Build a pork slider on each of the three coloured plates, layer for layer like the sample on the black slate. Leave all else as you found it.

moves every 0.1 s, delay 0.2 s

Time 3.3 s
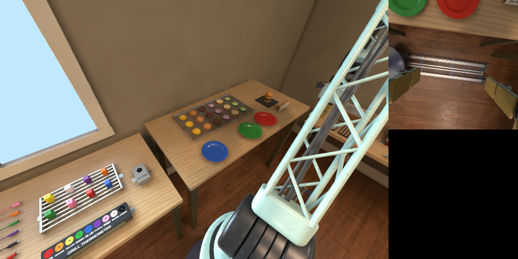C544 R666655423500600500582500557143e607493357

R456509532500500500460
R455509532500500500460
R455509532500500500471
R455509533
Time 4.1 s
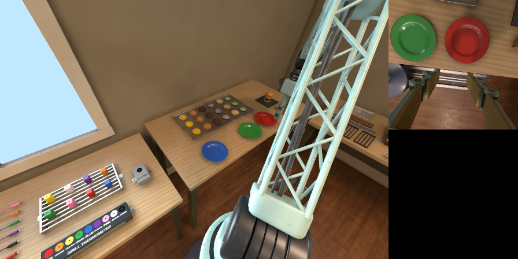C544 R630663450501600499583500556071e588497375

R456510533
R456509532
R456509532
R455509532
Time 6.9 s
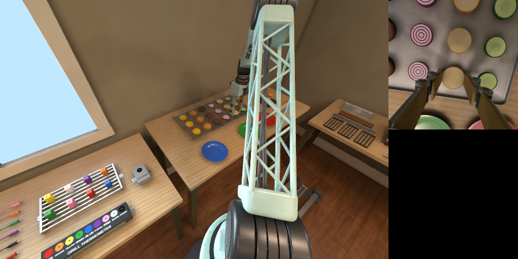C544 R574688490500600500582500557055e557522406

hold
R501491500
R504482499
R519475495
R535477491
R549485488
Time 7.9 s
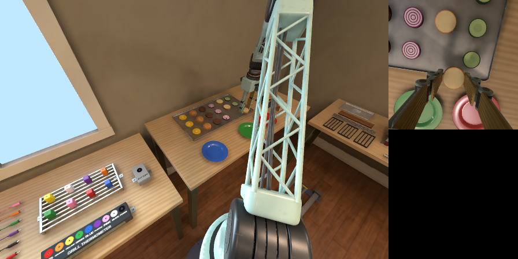C544 R595678484500600500582500557055e571517398

R543500488
R531500491
R519500495
R509500498
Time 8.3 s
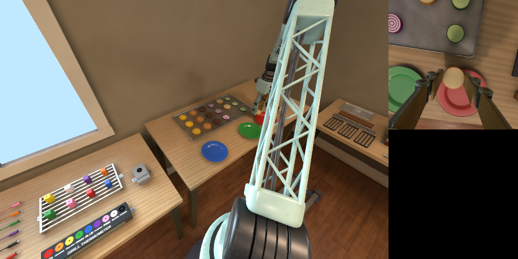C544 R615678479499600500582501557055e582517395

hold
hold
hold
hold
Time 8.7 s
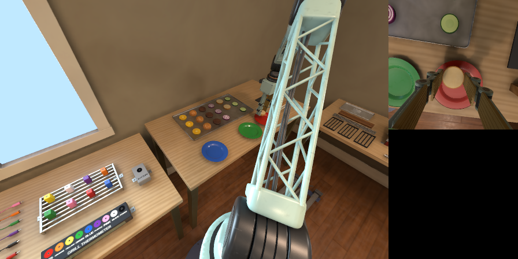C544 R619678478499600500582500557055e583518395

R507502495
R516504490
R522510487
R521516488
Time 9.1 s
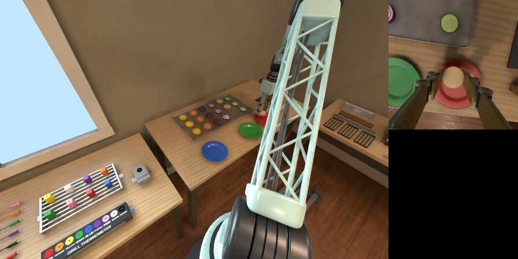C544 R620678477500600500582500557055e585518394

R514521492
R506520496500500500511
R500513499
R500506500
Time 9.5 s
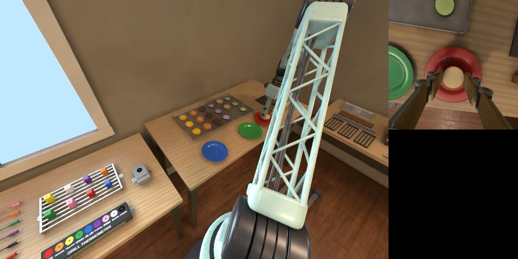C544 R627685473499600500582501557055e590522394

hold
hold
hold
hold
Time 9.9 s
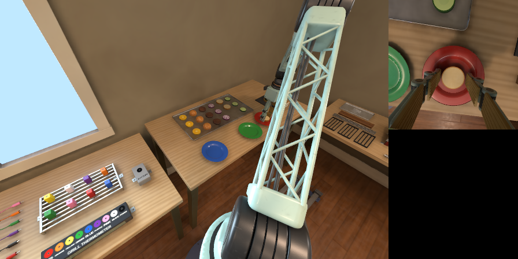C544 R627688473500600500582500557066e590522395

hold
R499492501
R496484503500500500497
R485478513500500500497
R472480523
R462487532
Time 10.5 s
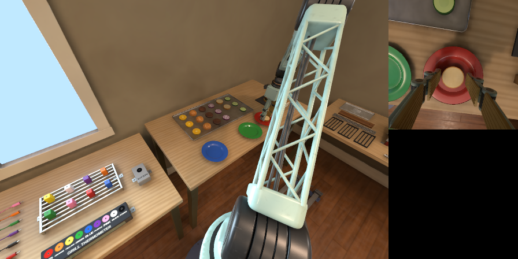C544 R626683474500600500582500557063e588520394

R459493535
R458498536
R458499535
R463498532
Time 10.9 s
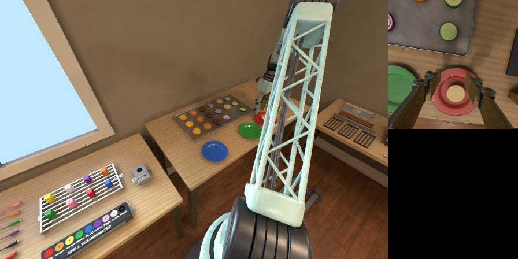C544 R611678487500600499582500557063e577522400

R469499527
R478499519
R486500512
R493500506
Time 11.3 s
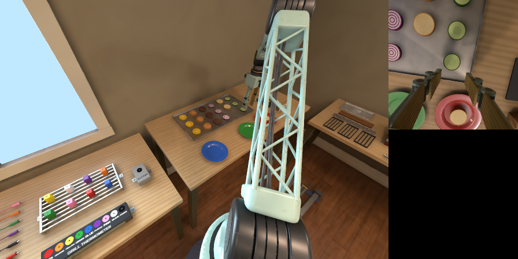C544 R597677499500600499582500557063e569528406

R498499502
hold
hold
R498509502
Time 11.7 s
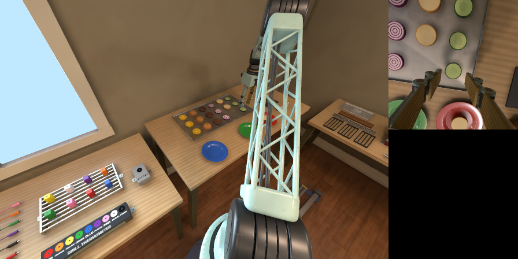C544 R594678501500600499582500557063e568528407

R496519504
R497527503
R499526501500500499486
R500517499
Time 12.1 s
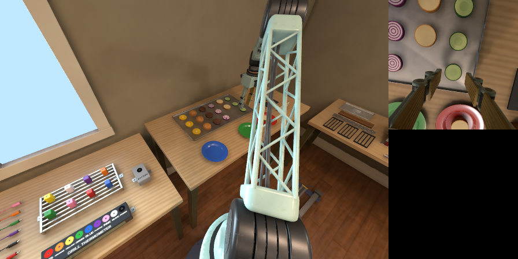C544 R593683502500600500582501557063e568532409

R500508500501500500500
hold
R501500500500500500497
R499501500500500500500
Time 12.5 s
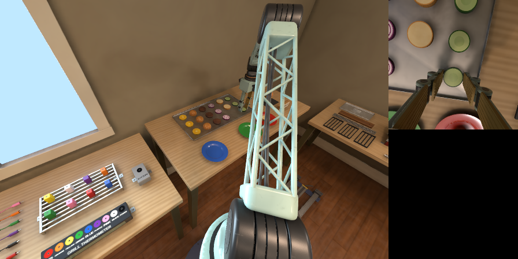C544 R593688503500600500582500557050e568535410

hold
R500500500
hold
hold
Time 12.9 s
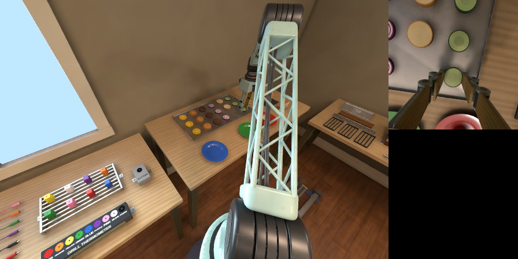C544 R593689502500600500582500557048e568535410

R500493500
R501485499
R508474493
R516471486
R527478477
